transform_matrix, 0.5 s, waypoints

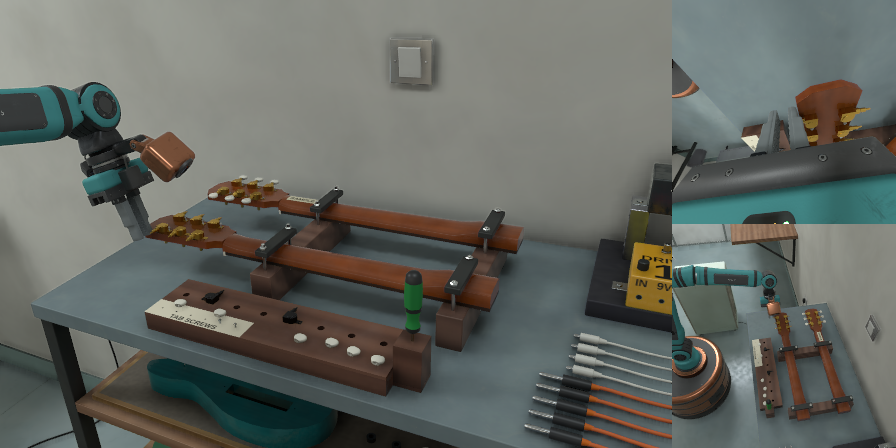R 695 -117 94, -4 -32 -95, 100 -6 -2, 13. Base. Camera -72 -845 555, 83 37 -42, 39 -92 -4
matrix: 0.049 0.998 -0.036 0.695 0.944 -0.058 -0.324 -0.117 -0.325 -0.018 -0.945 0.094; gripper: 0.013
base: 0.000 0.000 0.000

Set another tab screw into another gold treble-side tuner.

matrix: 0.049 0.998 -0.036 0.693 0.944 -0.058 -0.324 -0.118 -0.325 -0.018 -0.945 0.113
